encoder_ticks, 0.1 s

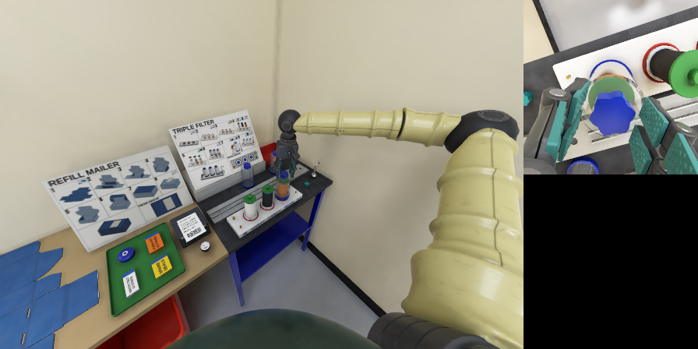R joints 115 57 65 111 102 82 -117, 694 -296 983, 0 0 -100, 22 98 0, 52. Torso joints 605. Base. Head -16 39. Camera 133 -25 1465, 75 -22 -63, -28 -96 0
3360,2694,2788,3306,3205,2981,711,52,605,0,0,2048,1862,2491

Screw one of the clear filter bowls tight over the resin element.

3361,2693,2788,3306,3206,2981,718,26,605,0,0,2048,1862,2491
